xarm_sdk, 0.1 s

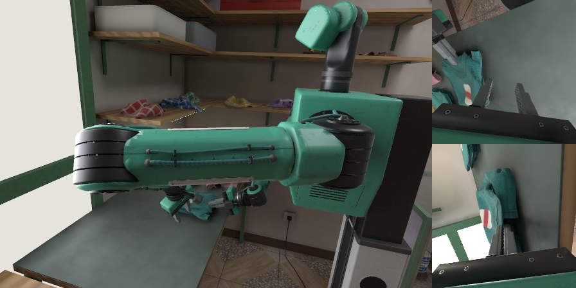R 431 -183 831, 92 -1 -40, -40 -1 -92, 3. L 487 9 887, -2 -45 -89, 38 82 -42, 44. Base. Camera 178 726 1387, 25 -93 -28, -96 -28 5
right.set_servo_cartesian([431.2, -182.6, 831.3, -113.6, -0.5, -90.3])
right.set_gripper_position(20)
left.set_servo_cartesian([486.6, 9.3, 886.8, -154.8, 8.6, 159.4])
left.set_gripper_position(336)
base.move(0.0, 0.0, 0.0)

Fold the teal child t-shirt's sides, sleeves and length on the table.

right.set_servo_cartesian([431.7, -182.8, 834.4, -113.9, -0.4, -90.3])
right.set_gripper_position(2)
left.set_servo_cartesian([486.6, 9.2, 886.8, -154.8, 8.6, 159.4])
base.move(-0.2, 0.0, 0.0)
